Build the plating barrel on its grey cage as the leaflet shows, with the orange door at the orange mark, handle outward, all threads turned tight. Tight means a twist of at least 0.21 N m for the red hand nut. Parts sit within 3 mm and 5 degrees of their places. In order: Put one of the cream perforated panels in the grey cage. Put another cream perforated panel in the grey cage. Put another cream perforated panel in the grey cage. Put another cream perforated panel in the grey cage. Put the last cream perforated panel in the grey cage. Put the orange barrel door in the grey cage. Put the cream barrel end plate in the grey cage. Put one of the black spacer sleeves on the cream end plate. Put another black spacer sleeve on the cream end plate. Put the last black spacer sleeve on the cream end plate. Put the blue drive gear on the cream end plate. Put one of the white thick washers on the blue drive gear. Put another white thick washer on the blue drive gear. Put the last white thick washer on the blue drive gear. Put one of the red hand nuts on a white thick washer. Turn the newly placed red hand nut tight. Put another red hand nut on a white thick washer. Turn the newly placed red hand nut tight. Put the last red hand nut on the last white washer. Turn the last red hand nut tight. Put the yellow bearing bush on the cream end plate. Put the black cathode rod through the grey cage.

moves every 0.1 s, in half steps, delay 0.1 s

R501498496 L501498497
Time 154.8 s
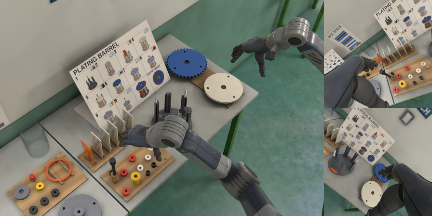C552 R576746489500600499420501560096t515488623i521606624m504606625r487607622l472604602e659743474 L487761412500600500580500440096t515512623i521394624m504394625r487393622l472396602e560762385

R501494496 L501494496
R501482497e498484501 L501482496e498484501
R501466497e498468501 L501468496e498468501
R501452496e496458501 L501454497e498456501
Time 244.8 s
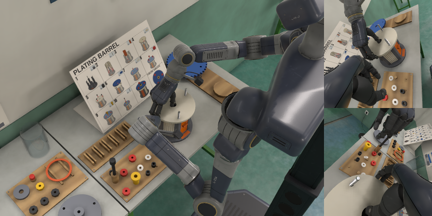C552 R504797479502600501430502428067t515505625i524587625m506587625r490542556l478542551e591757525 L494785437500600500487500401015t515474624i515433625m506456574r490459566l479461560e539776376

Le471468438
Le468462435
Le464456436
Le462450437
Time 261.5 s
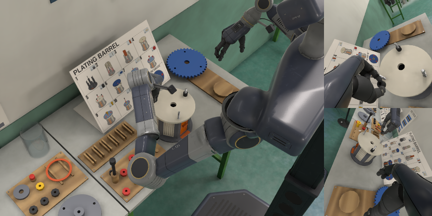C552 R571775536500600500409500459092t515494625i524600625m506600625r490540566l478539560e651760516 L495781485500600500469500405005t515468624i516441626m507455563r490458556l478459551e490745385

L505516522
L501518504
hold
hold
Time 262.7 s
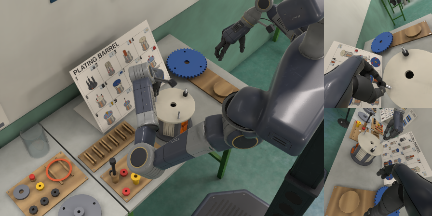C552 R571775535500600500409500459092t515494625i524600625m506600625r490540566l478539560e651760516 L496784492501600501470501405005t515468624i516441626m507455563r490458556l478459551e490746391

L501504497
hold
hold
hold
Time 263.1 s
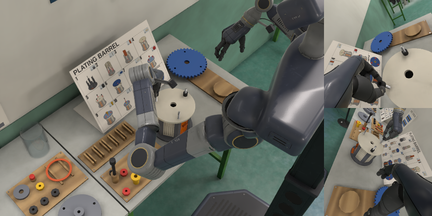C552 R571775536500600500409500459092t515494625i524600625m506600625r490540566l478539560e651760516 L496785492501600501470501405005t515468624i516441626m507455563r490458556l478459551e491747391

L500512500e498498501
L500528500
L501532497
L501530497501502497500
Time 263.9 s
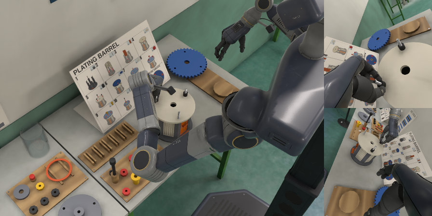C552 R571775535500600500409500459092t515494625i524600625m506600625r490540566l478539560e651760516 L496794492502600501469502405005t515468624i516441626m507455563r490458556l478459551e493750391

hold
Lt501494498i501507498r500499499l500499500
Lt500498499i500502499r500499500l500499500
Lt500501500i500499500r500501500l500501500
Lt500502500i500498500r500501500l500501500
Lt500503500i500497500
Lt500504500i499496500
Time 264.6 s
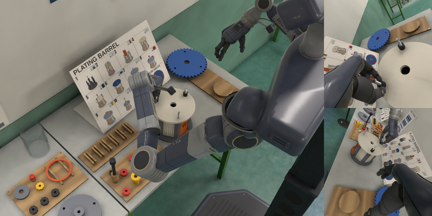C552 R571775535500600500409500459092t515494625i524600625m506600625r490540566l478539560e651760516 L496794492502600501469502405008t515470624i516439626m507455563r490458556l478459551e493750391

Li499494500m500501505r500501502l500500503
Lt500501500m500501504r500501506l501501503
Lm499501508r500501505l501501506
Lm499500504
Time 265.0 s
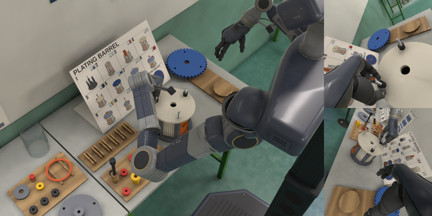C552 R571775535500600500409500459092t515494625i524600625m506600625r490540566l478539560e651760516 L496794492502600501469502405013t515473624i515434626m507456566r490459558l478460553e493750391

L501496497t500501500i500499499m500499504r500500502l500501504
L501478497m500500502r500500502
L499454496m500500502l500500502
L496428493501500496500m500500502r500500502l501500501e478468499
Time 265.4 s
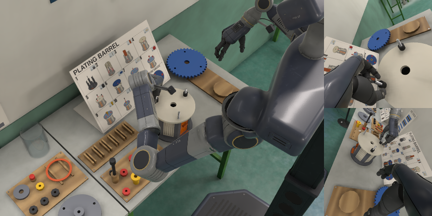C552 R571775535500600500409500459092t515494625i524600625m506600625r490540566l478539560e651760516 L496792492502600501469502405015t515473624i515432625m506456571r490460563l478461558e492749391

L489418480500500494500m500500502r500500502
L471450451500500494500m500500502r500500502
L451494423499500492500
L443518410499500492500e521514436
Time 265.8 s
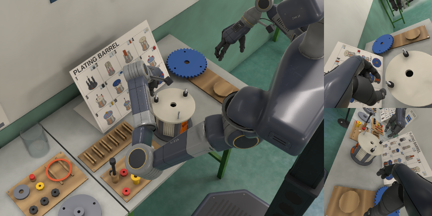C552 R571775536500600500409500459092t515494625i524600625m506600625r490540566l478539560e651760516 L492779487505600501469503405015t515474624i515432625m506456573r490460565l479461559e489744387

L442524408500500494500e522510438
L443526410499500492500e522508446
L443524411499500492500e519506456
L443522411500500494500e516502461
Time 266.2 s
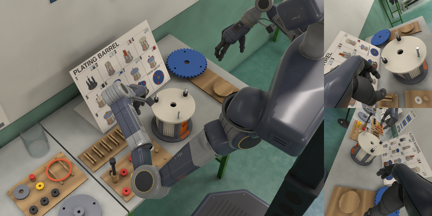C552 R571775535500600500409500459092t515494625i524600625m506600625r490540566l478539560e651760516 L480783468511599502470505405015t515474624i515432625m506456574r490460566l479461559e494747374

L443524411498500494500
L443524410498500494500
L441524410499500492500
L443524411499500492500e496486487
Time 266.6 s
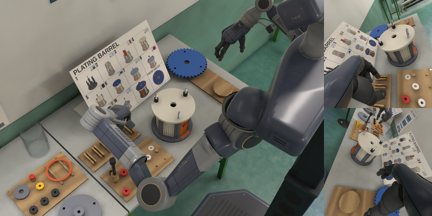C552 R571775535500600500409500459092t515494625i524600625m506600625r490540566l478539560e651760516 L467789448516599501470506405015t515474624i515432625m506456574r490460566l479461559e498748366

L445526417498502494500e491482492
L457550434498502494500e492492507
L473576456500500494500e492504521
L487590479498500494500
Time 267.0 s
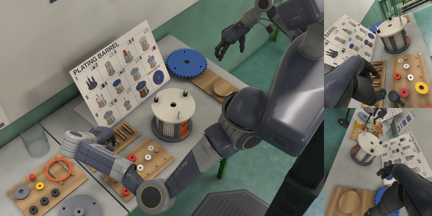C552 R571775535500600500409500459092t515494625i524600625m506600625r490540566l478539560e651760516 L457794432521598501470508405015t515474624i515432625m506456574r490460566l479461559e497746365

L496590493499500496500
L502570499499500496500
L504546499
L502522499
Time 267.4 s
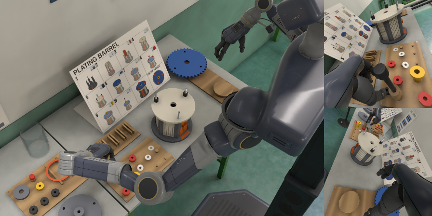C552 R571775535500600500409500459092t515494625i524600625m506600625r490540566l478539560e651760516 L454815428526596501470509405015t515474624i515432625m506456574r490460566l479461559e496749373

hold
hold
hold
L502520499
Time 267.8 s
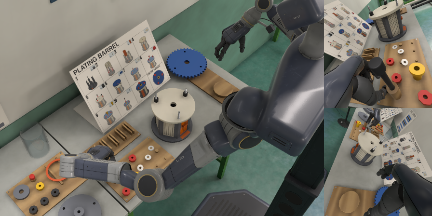C552 R571775535500600500409500459092t515494625i524600625m506600625r490540566l478539560e651760516 L454818428526597501470509405015t515474624i515432625m506456574r490460566l479461559e496749374

L501542502
L501546502
L503538501t500497500i500502500
L502522499t500496500i500503500
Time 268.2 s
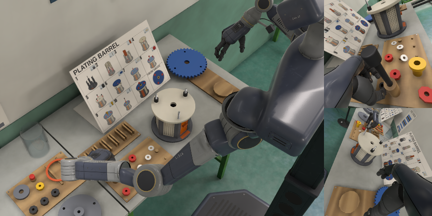C552 R571775535500600500409500459092t515494625i524600625m506600625r490540566l478539560e651760516 L454825428526596501470509405015t515474624i515432625m506456574r490460566l479461559e495750379

L502508499t500496500
Lt500496500i500503500
Lt500497500i500503500
Lt500497500i500503500
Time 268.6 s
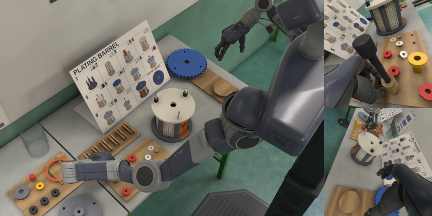C552 R571775535500600500409500459092t515494625i524600625m506600625r490540566l478539560e651760516 L454828428526597501471509405009t515470624i515435625m506456574r490460566l479461559e494750382

Lt500497500i500503500
Lt500497500i500504500
Lt500501500i500502500
L504498499t500497499i500503499
Lt501492498i501507498m500500497r500500497l500500498
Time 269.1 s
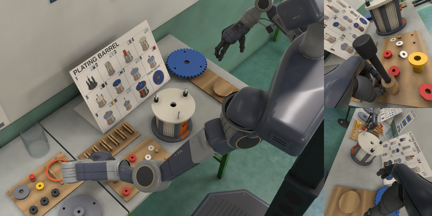C552 R571775535500600500409500459092t515494625i524600625m506600625r490540566l478539560e651760516 L454828428526597501470509405005t515467624i515438625m506456574r490460566l479461559e494750382

hold
Lt501491498i501507498m500500497l501500497
Lm500500497r500500497l501499497
Li501508498m500500497
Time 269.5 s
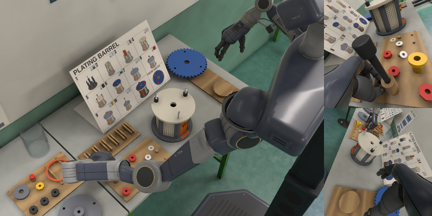C552 R571775535500600500409500459092t515494625i524600625m506600625r490540566l478539560e651760516 L454828428526597501470509405004t515466624i515438625m506456571r491460563l479461557e495750382

L504488499m500500497r500500497l500500498
L504468499m500500497r500500497l500500498
L501444497e502490461
L501420497m500500497r499499498l500499498e501482453
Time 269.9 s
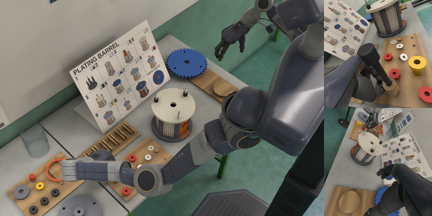C552 R571775535500600500409500459092t515494625i524600625m506600625r490540566l478539560e651760516 L454824428526597501470509405004t515466624i515439625m507456567r491460559l479460554e495751379

L502402499e502480455
L502394499m500500497r499499498l500499498e498478463
L507394502e497476467
L513396506e497476472
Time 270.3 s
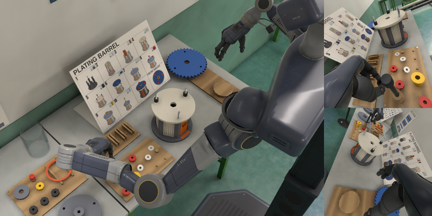C552 R571775535500600500409500459092t515494625i524600625m506600625r490540566l478539560e651760516 L454802428525597501470508405004t515466624i515439625m507456564r490459557l478459552e496747369

L534418520t500492498m500499499r500498499l500499499e504488475
L564452540e519510481
L585478554e526526489
L591488558e528530495
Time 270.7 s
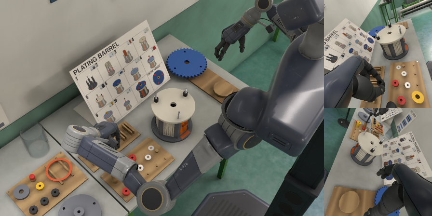C552 R571775535500600500409500459092t515494625i524600625m506600625r490540566l478539560e651760516 L464788435525597501470508405004t515466624i515439625m507455563r490457556l478458551e498745363

L591490558e523528499
L591490558e520526504
L590490556e515522508
L590490556
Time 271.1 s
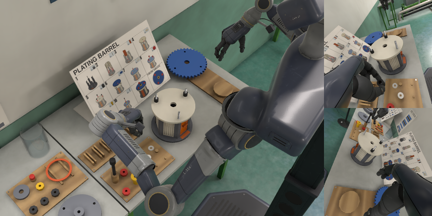C552 R571775535500600500409500459092t515494625i524600625m506600625r490540566l478539560e651760516 L481786446526597501470508405004t515466624i515439625m507455563r490457556l478458551e503751362

L590490556
L590488556
L588488557e498512526
L583490554e492508528
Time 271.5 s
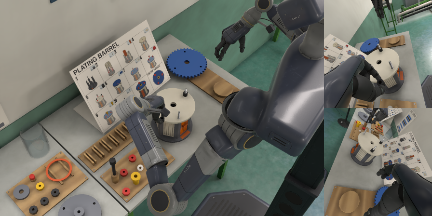C552 R571775535500600500409500459092t515494625i524600625m506600625r490540566l478539560e651760516 L503783461526597501470509405004t515466624i515439625m507455563r490457556l478458551e505755366

L571492544e492508528
L552494529
L530496515
L513498506
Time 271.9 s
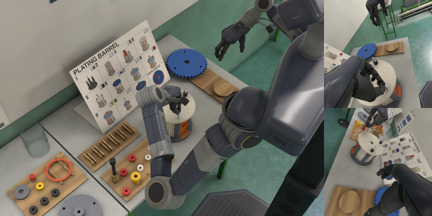C552 R571775536500600500409500459092t515494625i524600625m506600625r490540566l478539560e651760516 L516782470526597501470508405004t515466624i515439625m507455563r490457556l478458551e504757372

hold
hold
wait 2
L499500496
hold
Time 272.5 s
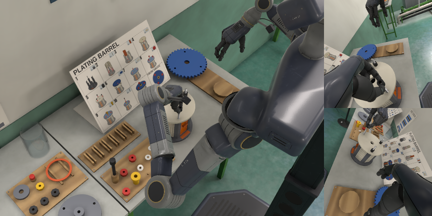C552 R571775535500600500409500459092t515494625i524600625m506600625r490540566l478539560e651760516 L517782470526597501470509405004t515466624i515439625m507455563r490457556l478458551e504757373

hold
hold
L500504500496500501500
L501510502494500500500
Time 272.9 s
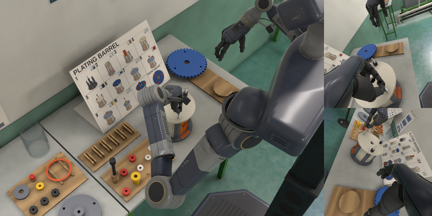C552 R571775535500600500409500459092t515494625i524600625m506600625r490540566l478539560e651760516 L517782470526597501470509405004t515466624i515439625m507455563r490457556l478458551e504757372

L501510502
L499510498
L501508497
L501508497
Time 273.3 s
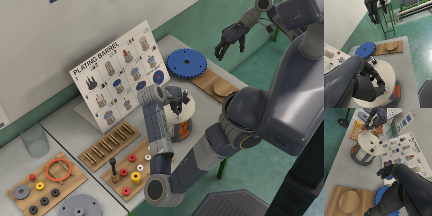C552 R571775536500600500409500459092t515494625i524600625m506600625r490540566l478539560e651760516 L517785470526597498470506405004t515466624i515439625m507455563r490457556l478458551e503757374

hold
hold
hold
L501514497
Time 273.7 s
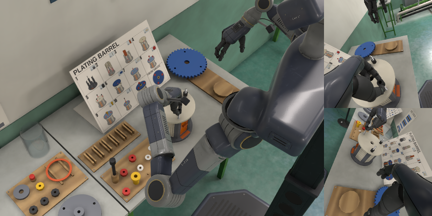C552 R571775535500600500409500459092t515494625i524600625m506600625r490540566l478539560e651760516 L517785470526597498471506405004t515466624i515439625m507455563r490457556l478458551e504757373

L501528497
L502534499501500502500
L502532499
L501526497
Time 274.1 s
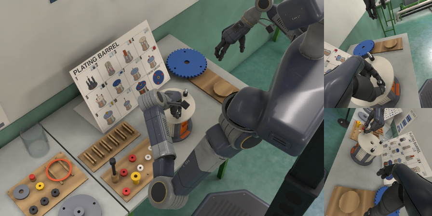C552 R571775535500600500409500459092t515494625i524600625m506600625r490540566l478539560e651760516 L517792471525597498470506405004t515466624i515439625m507455563r490457556l478458551e506759373

L501516497
L501508497
hold
hold
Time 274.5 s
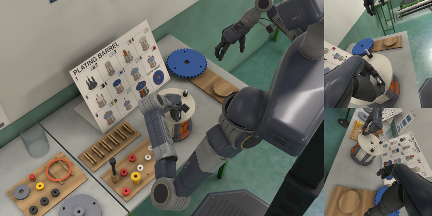C552 R571775535500600500409500459092t515494625i524600625m506600625r490540566l478539560e651760516 L517795470525597498470506405004t515466624i515439625m507455563r490457556l478458551e508761373

hold
Lt501496499i501504499
Lt500501500i500501500
Lt500502500i500498500
Lt500503500i500497500
Lt500503500i500496500
Lt500504500i500496500m500500501
Lt500504500i499499500m500499504r500501502l500501501
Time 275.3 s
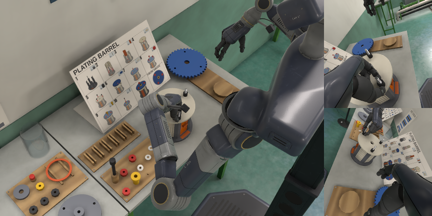C552 R571775535500600500409500459092t515494625i524600625m506600625r490540566l478539560e651760516 L517795470525597498470506405009t515469625i516435625m507455563r490457556l478458551e508761373

Lm500500506r500502506l501502505
Lr500501505l500502504
Lm499502506r500501503l501501506
R493504504500504500500 L501488497r500502503
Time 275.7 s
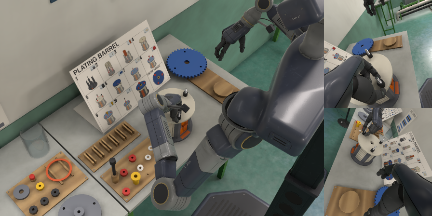C552 R571775535500600500409500459092t515494625i524600625m506600625r490540566l478539560e651760516 L517795470525597498470506405014t515473625i515434626m507455568r490459560l478460555e508761373

R478514518500510500500 L501468497m500501504r500502504l501501504e482484502
R461526534500518500500 L499444496499496504500m500500502r500501503l500500502
R442538549500526500500 L496422493501494510500m500500502r500500502l500500501
R430546557503532501500 L478430478501492515500r500499501
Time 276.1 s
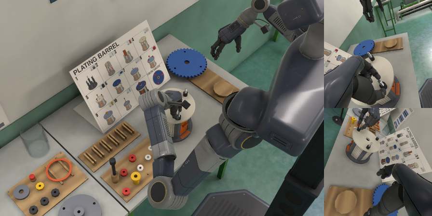C552 R567777538500600500407500463092t515494625i524600625m506600625r490540566l478539560e649760517 L517790470525597498471506405013t515473625i515434626m506457572r490461564l479461559e505758373

R427548560503534501500e460502524 L451462453501490515500r500499501
R427548560503534501500 L432492434501488515500r500499501
R427546560503534501500 L428508429499488515500e529492440
R426548563501534502500 L429514431499490515500e529490446
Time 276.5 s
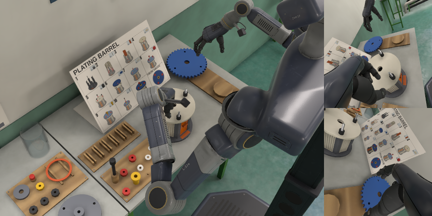C552 R550789553501600500401501489092t515494625i524600625m506600625r490540566l478539560e640761523 L506779462513599500478503402013t515473625i515434626m506457574r490460565l478461559e505754365

R427548564501534502500 L432514436499492515500e529492454
R427548564503534501500 L442510447500492513500e525494466
R427548564503534501500 L460506463499494509500
R429550559503532503500 L478504478
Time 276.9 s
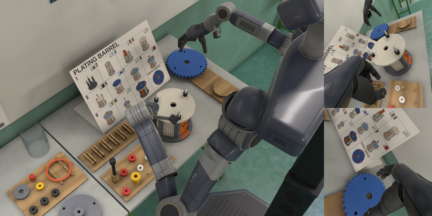C552 R534799567501600499401501515092t515494625i524600625m506600625r490540566l478539560e627759529 L491782448502600501485501401013t515473625i515434626m506457574r490460566l478461559e512753354

R436552555503532503500 L492502490499498503500
R454552540503528501500
R477544520503518501500
R494530506503510501500
